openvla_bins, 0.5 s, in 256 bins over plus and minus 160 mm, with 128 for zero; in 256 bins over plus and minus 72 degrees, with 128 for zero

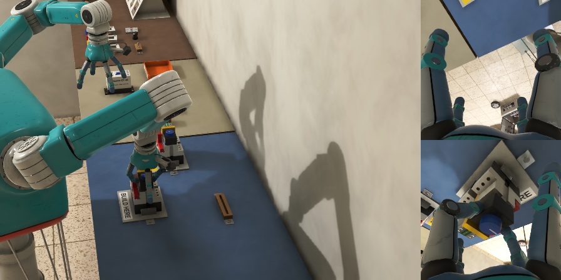R -184 112 1903, -5 72 70, -98 10 -18, 31, tips 0 -21 121, 83 0 119, 0 23 122, -75 0 122. L -332 -184 2045, 0 86 50, 53 43 -73, 126, tips 0 73 123, 73 0 123, 0 -73 123, -73 0 123. Base. Camera 1162, 0 -86 -50

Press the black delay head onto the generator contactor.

128 137 134 128 128 128 32 128 128 128 128 128 128 128 128 128 128 128 128 128 128 128 128 128 128 255 128 128 128 128 128 128 128 128 128 128 128 128 128 128 128
